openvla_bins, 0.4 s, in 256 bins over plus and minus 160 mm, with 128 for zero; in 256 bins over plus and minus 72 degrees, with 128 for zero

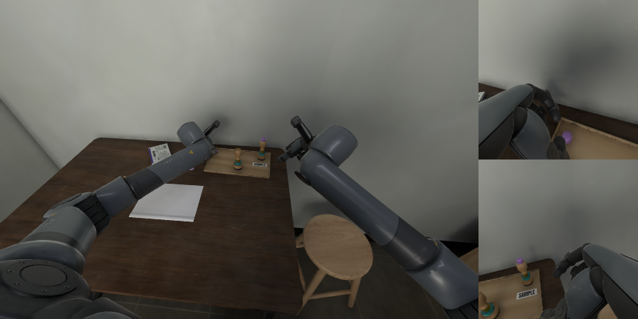R 153 -18 630, -53 37 77, 62 -45 64, 33, tips 17 12 124, 27 80 125, 6 44 75, -13 40 66. L -113 -45 846, 45 50 73, 55 49 -68, 12, tips 18 -27 107, 26 -66 108, 6 -44 75, -13 -40 66. Base. Head 21 41. Camera 552, 0 -75 -66

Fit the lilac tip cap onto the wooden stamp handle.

128 128 128 128 128 128 89 128 128 128 128 128 128 128 128 128 128 128 128 134 138 139 128 128 128 31 128 128 128 128 128 128 128 128 128 128 128 128 128 128 128 128 128
